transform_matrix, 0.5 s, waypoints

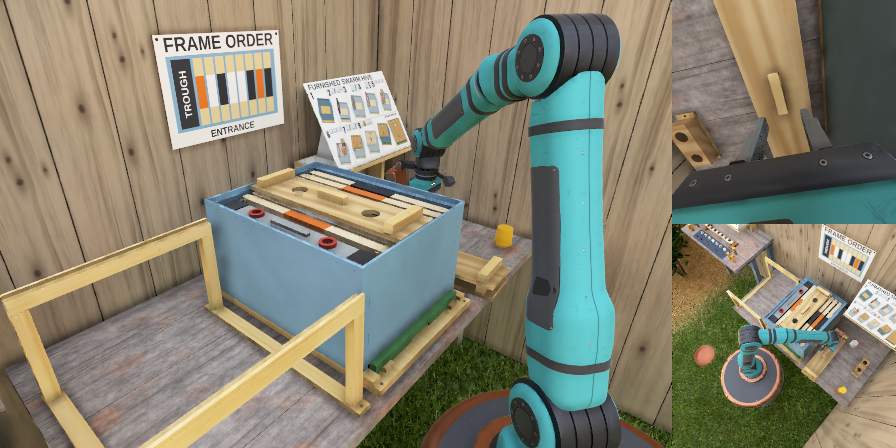R 528 -478 171, 0 0 -100, 11 99 0, 46. Base. Camera 95 644 716, 50 -75 -44, -83 -55 -1
matrix: -0.994 0.109 -0.003 0.528 0.109 0.994 0.002 -0.478 0.003 0.002 -1.000 0.171; gripper: 0.046
base: 0.000 0.000 0.000

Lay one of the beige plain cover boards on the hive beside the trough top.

matrix: -0.995 0.101 0.004 0.519 0.101 0.995 -0.005 -0.486 -0.004 -0.005 -1.000 0.065
